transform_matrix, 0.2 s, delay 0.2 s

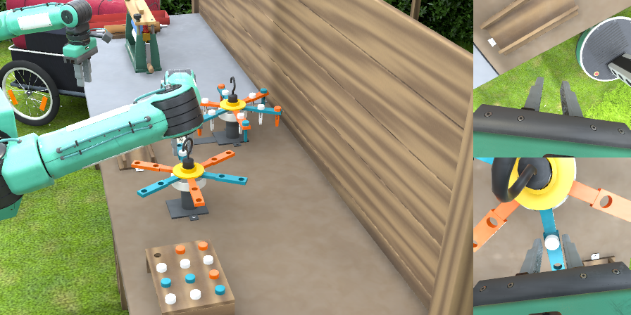R 608 7 135, 0 1 -100, -97 25 0, 32. L 438 343 255, 1 -1 -100, -77 -64 0, 28. Base. Camera -44 -1518 1038, 42 77 -49, 88 -47 1
right matrix: -0.251 -0.968 0.005 0.608 -0.968 0.251 0.011 0.007 -0.011 -0.002 -1.000 0.135; gripper: 0.032
left matrix: 0.642 -0.766 0.008 0.438 -0.766 -0.643 -0.007 0.343 0.010 -0.001 -1.000 0.255; gripper: 0.028
base: 0.000 0.000 0.000

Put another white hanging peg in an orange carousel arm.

right matrix: -0.251 -0.968 0.012 0.596 -0.968 0.251 0.007 0.005 -0.010 -0.010 -1.000 0.159; gripper: 0.038
left matrix: 0.642 -0.766 0.007 0.438 -0.766 -0.642 -0.007 0.343 0.010 -0.001 -1.000 0.256
